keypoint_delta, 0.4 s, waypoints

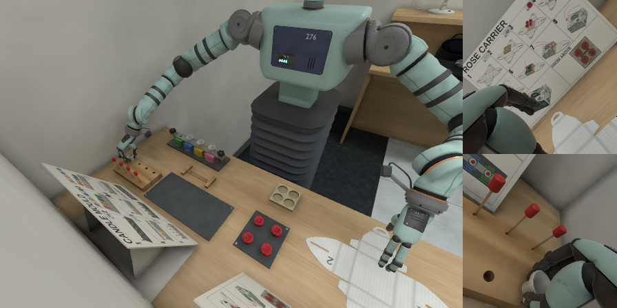R -469 628 679, 0 100 0, -83 0 -56, 12, tips 13 27 104, 20 50 105, 5 51 104. L 338 486 211, 0 100 0, 56 0 83, 81, tips 13 10 103, 18 -89 104, 3 -89 105. Base. Camera 1467, -2 67 74, 100 3 0

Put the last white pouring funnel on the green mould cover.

R506473503490500494510500507t502513496i499491497m500494498 L500500500500500500500500500 B500500500
